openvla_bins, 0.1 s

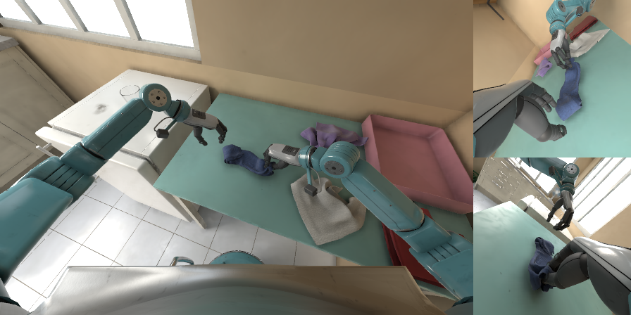R 111 26 549, -22 41 89, -75 -65 12, 0, tips 14 36 125, 22 49 125, 4 50 126. L -85 -59 562, 11 56 82, -97 23 -3, 40, tips 15 -19 124, 21 -74 125, 4 -75 125. Base. Head 0 55. Camera 1334, 0 -57 -82

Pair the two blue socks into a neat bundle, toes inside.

132 132 130 130 126 131 0 128 128 128 128 128 128 128 128 128 133 130 129 128 130 132 107 128 128 128 128 128 128 128 128 128 128 128 128 128 128
